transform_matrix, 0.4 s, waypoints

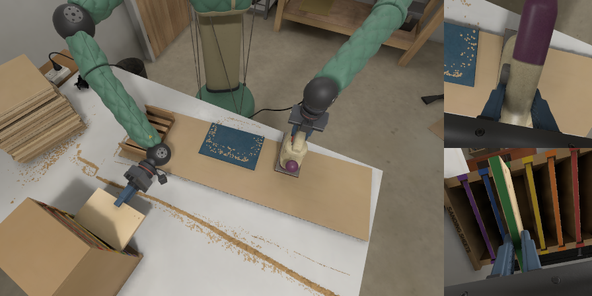R 1072 -412 947, 83 -56 0, 0 0 100, 11. L 890 213 987, 0 0 -100, 42 91 0, 34. Base. Camera 1306 -76 1669, -49 1 -87, 8 100 -3
right matrix: 0.558 -0.003 0.830 1.072 0.830 -0.004 -0.558 -0.412 0.005 1.000 0.000 0.947; gripper: 0.011
left matrix: -0.908 0.419 -0.003 0.890 0.419 0.908 0.000 0.213 0.003 -0.001 -1.000 0.987; gripper: 0.034
base: 0.000 0.000 0.000

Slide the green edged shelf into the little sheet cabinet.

right matrix: 0.581 -0.010 0.814 1.080 0.814 0.000 -0.581 -0.413 0.006 1.000 0.009 0.948; gripper: 0.000
left matrix: -0.907 0.422 -0.002 0.890 0.422 0.907 0.001 0.214 0.002 0.000 -1.000 0.992; gripper: 0.024
